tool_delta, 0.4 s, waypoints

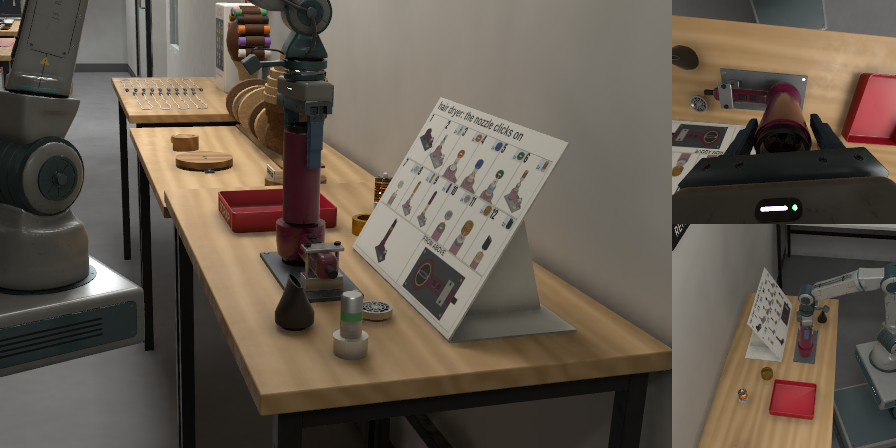R -45 287 1406, -1 100 0, -44 0 90, 74. Base. Camera 471, 1 27 96, 100 -3 0

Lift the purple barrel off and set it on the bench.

R500499500500500500477 B500500500
